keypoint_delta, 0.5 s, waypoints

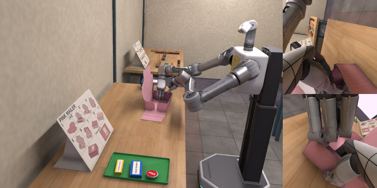R 181 764 1922, -8 100 3, -16 2 -99, 6, tips 17 41 134, 25 64 135, 7 62 134, -11 60 131. L 229 701 1898, -63 76 15, -26 -2 -97, 0, tips 18 -40 121, 21 -56 118, 7 -49 68, -11 -46 60. Base. Camera 784, 1 36 93, 100 -3 0

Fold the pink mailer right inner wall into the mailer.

R499501500499500494501500506t496506498i499497499m500498500r500499499 L497518496502501508502499508t503488495i502506499m500501500r500500501
